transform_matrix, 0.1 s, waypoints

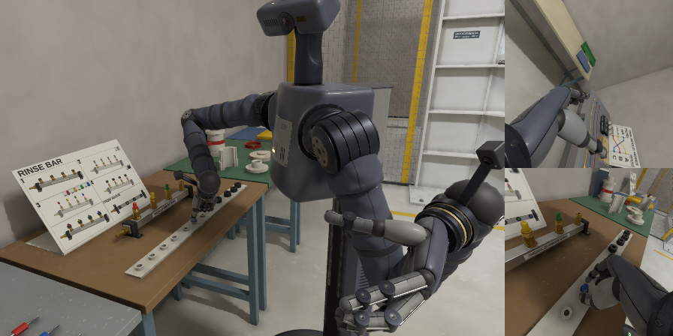R 347 -295 38, 37 -13 -92, -34 -94 0, 11, tips 15 28 125, 16 64 126, 6 44 74, -10 40 66, -21 39 60. L 221 496 362, 95 -30 5, -29 -90 33, 96, tips 15 12 123, 21 -106 124, 4 -106 125, -13 -107 122, -28 -104 102. Base. Camera 385 766 575, -22 -92 -33, -97 25 -3
right matrix: 0.866 -0.340 0.367 0.347 -0.312 -0.940 -0.135 -0.295 0.391 0.002 -0.920 0.038; gripper: 0.011; thumb: 0.015 0.028 0.125; index: 0.016 0.064 0.126; middle: 0.006 0.044 0.074; ring: -0.010 0.040 0.066; little: -0.021 0.039 0.060
left matrix: 0.055 -0.294 0.954 0.221 0.334 -0.895 -0.295 0.496 0.941 0.335 0.049 0.362; gripper: 0.096; thumb: 0.015 0.012 0.123; index: 0.021 -0.106 0.124; middle: 0.004 -0.106 0.125; ring: -0.013 -0.107 0.122; little: -0.028 -0.104 0.102
base: 0.000 0.000 0.000

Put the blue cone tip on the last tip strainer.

right matrix: 0.866 -0.340 0.368 0.347 -0.313 -0.940 -0.134 -0.295 0.391 0.001 -0.920 0.034; gripper: 0.000; thumb: 0.015 0.035 0.125; index: 0.017 0.055 0.126
left matrix: 0.055 -0.295 0.954 0.221 0.333 -0.895 -0.296 0.495 0.941 0.334 0.049 0.362
